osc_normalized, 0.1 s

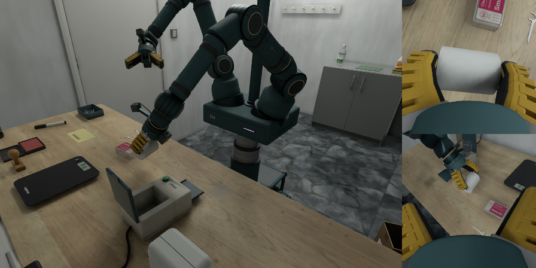R 479 -217 315, 63 68 -36, 73 -68 0, 87. L 633 -30 109, 12 -58 -80, -98 -22 1, 65. Camera 1019 594 511, -64 -61 -46, -69 73 0

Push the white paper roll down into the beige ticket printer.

[0.000, 0.000, 0.000, 0.000, 0.000, 0.000, -1.00, 0.022, 0.048, 0.031, -0.017, 0.008, 0.110, -0.27]
